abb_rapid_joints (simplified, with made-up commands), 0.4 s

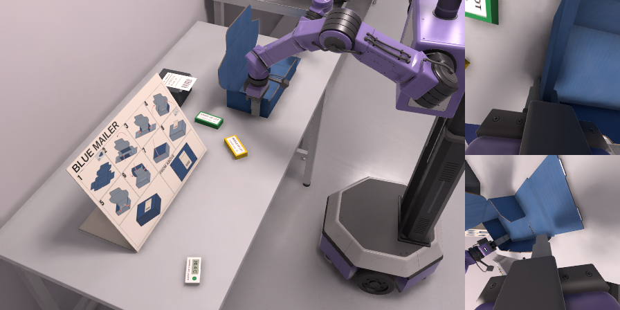R joints 143 44 8 119 6 -17 8, 487 -202 68, 32 56 -77, -38 -67 -64, 0. L joints 121 3 24 80 -16 -55 37, 566 124 20, 1 0 -100, -16 -99 0, 13. Torso joints 698. Base. Camera 326 1332 1060, 18 -67 -72, -97 -26 0
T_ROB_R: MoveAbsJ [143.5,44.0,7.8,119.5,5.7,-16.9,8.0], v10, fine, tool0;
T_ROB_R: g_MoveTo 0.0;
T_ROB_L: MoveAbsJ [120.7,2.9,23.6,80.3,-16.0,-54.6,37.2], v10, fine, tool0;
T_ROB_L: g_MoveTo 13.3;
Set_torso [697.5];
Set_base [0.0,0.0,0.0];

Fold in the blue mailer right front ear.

T_ROB_R: MoveAbsJ [140.8,42.6,11.1,128.1,3.5,-4.5,5.4], v150, fine, tool0;
T_ROB_L: MoveAbsJ [120.6,2.8,23.5,80.1,-16.0,-54.7,37.2], v10, fine, tool0;
T_ROB_L: g_MoveTo 3.7;
